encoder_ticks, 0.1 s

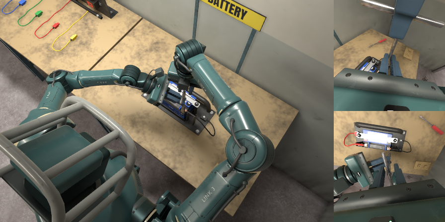R joints 122 10 -110 81 -56 83 44, 458 1 1087, -1 1 -100, 35 -94 -1, 26. L joints 46 43 -52 118 -103 44 -13, 450 9 1003, 31 -85 -43, -94 -34 0, 7. Torso joints 389. Base. Camera 115 -216 1861, 29 26 -92, 61 -79 -4
3435,2156,799,2975,1413,2990,2546,26,2573,2537,1457,3395,874,2549,1901,7,389,0,0,2048

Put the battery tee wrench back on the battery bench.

3444,2155,806,2964,1420,3006,2541,26,2573,2537,1458,3396,874,2548,1901,0,389,0,0,2048
